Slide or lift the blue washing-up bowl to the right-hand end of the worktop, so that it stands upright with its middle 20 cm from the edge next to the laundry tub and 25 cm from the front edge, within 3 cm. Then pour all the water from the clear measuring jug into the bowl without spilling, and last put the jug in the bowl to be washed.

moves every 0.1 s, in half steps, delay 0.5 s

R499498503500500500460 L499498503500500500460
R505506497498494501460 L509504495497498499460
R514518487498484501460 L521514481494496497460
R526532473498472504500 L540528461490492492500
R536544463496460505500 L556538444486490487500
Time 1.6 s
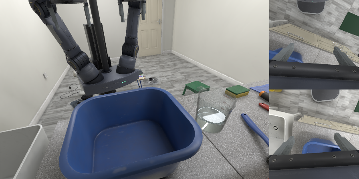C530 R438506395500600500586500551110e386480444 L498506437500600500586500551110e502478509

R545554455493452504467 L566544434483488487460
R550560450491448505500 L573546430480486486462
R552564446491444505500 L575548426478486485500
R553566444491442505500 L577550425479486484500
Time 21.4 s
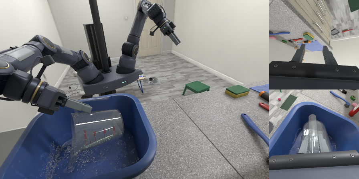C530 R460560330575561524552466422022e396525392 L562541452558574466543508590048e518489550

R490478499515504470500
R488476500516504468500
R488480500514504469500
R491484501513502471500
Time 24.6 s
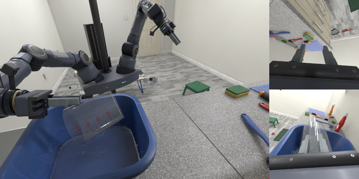C530 R456549329593525525533466412022e386528391 L562541452558574466543508590048e518489550

R511504510483500535500
R511506510483502535500
R511508510483502535500
R511510510483500535500
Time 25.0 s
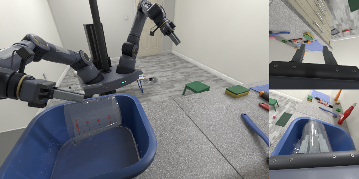C530 R459549330584551520541466415022e391518396 L562541452558574466543508590048e518488550

R511512510485500534500
R511512510485500534500
R508516509483500535500
R510518508482500536500
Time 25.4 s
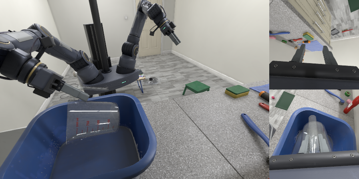C530 R461551332567573512549468419022e397510400 L562541452558574466543508590048e518488550

R508518509483500535500
R510518508483502535500
R508522509483502535500
R508524509484500537500
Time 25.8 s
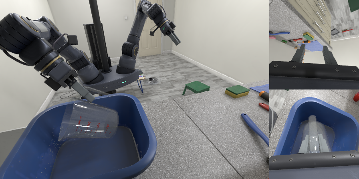C530 R463554334546589503557472423022e405505405 L562541452558574466543508590048e518488550

R507524508486500536500
R507526508486500536500
R504528507484500537500
R504530507483500535500
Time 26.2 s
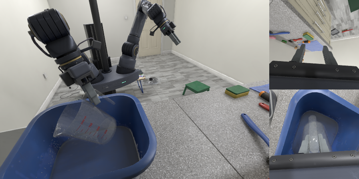C530 R465558335522597491563478425022e414502409 L563541452558574466543508590048e518488550

R504532507483500535500
R503532505485500534500e551520507
R500536504488500530500
R500540504490502522500
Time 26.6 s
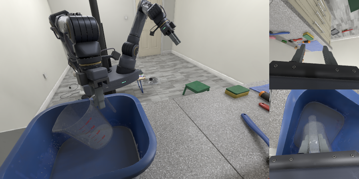C530 R467564336496598480567488427022e424503412 L563542452558574466543508590048e518488550

R498540504494502513500
R498532504
R497516502
hold
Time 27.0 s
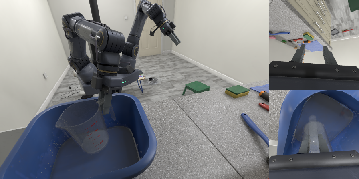C530 R468571337473591470569497428022e435506414 L563541452558574466543508590048e518488550

R498500501
hold
hold
R498502501500500500524
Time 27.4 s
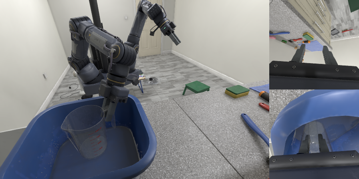C530 R468579338465588467569500427022e438508415 L563542452558574466543508590048e518488550

hold
hold
hold
hold
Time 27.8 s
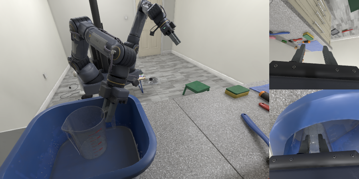C530 R468579338465588467569500427022e438508415 L563542453558574466543508590048e518488550

hold
R500492504
R508476509
R516454519
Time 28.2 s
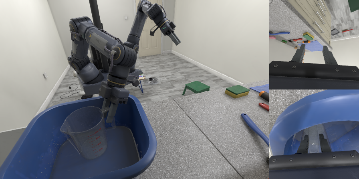C530 R468579338465587467569500427043e438508415 L563542452558574466543508590048e518488550

R525430527
R524416537
R508408549
R483416558
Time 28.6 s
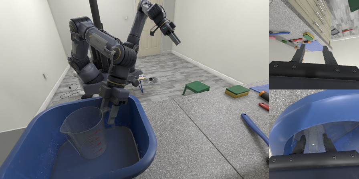C530 R468579338465588467569500427046e438508415 L563542452558574466543508590048e518488550

R460426563
R451448559
R456464544
R469476530
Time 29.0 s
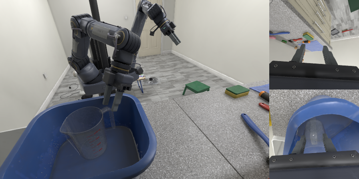C530 R473564344465588467569500427046e438503421 L563542452558574466543508590048e518488550

R483488515
hold
hold
hold
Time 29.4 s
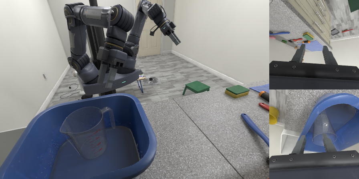C530 R466551356465588466569499427046e428491430 L563541453558574466543508590048e518488550

hold
hold
hold
R496498500
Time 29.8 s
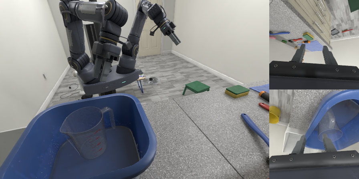C530 R463548359465588467569500427046e426489431 L563542452558574466543508590048e518488550

hold
hold
R498500501
hold
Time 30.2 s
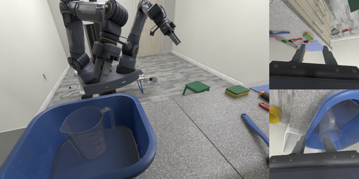C530 R463548359465588467569500427046e426489431 L563542452558574466543508590048e518488550

hold
hold
hold
hold
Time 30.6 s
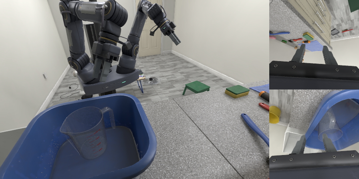C530 R462548359465588467569500427046e426489431 L563542453558574466543508590048e518488550

hold
hold
hold
hold
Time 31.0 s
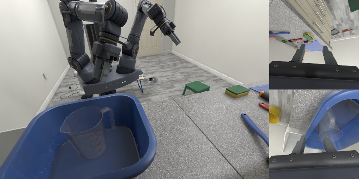C530 R463549359465588467569500427046e426489431 L563542453558574466543508590048e518488550

hold
hold
hold
hold
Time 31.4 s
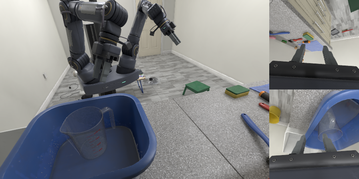C530 R463549359465588467569500427046e426489431 L563542453558574466543508590048e518488550

hold
hold
hold
hold
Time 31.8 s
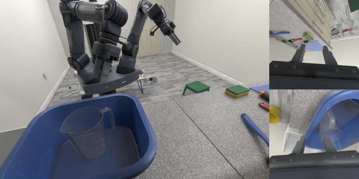C530 R463549359465588467569500427046e426489431 L563542452558574466543508590048e518488550

done
